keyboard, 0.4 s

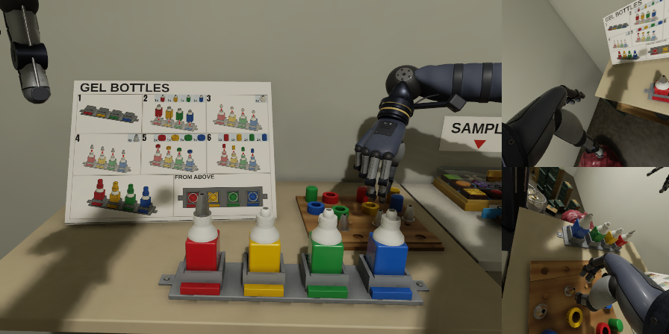R 258 271 696, 0 100 0, -61 0 -80, 32, tips 15 23 125, 24 70 126, 6 70 125, -10 40 66, -21 39 60. L -178 28 285, 0 100 0, 75 0 -66, 96, tips 15 12 123, 21 -106 124, 4 -106 125, -13 -107 122, -28 -104 102. Base. Camera 351, 1 31 95, 100 -2 0

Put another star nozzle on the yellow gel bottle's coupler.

R> d1 f4 x1
